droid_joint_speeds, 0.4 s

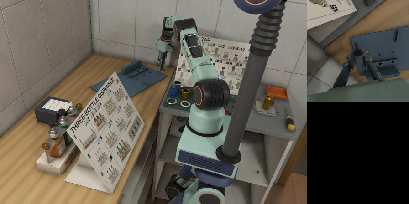R joints 56 65 -11 46 16 65 -52, 396 -603 914, 11 -4 -99, 27 96 -1, 24. Torso joints 390. Base. Camera -11 902 1722, 23 -79 -57, -95 -32 7

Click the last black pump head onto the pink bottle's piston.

[-0.03, -0.05, 0.00, 0.08, 0.00, -0.03, 0.01, 0.90, 0.000, 0.000, 0.000, 0.000]
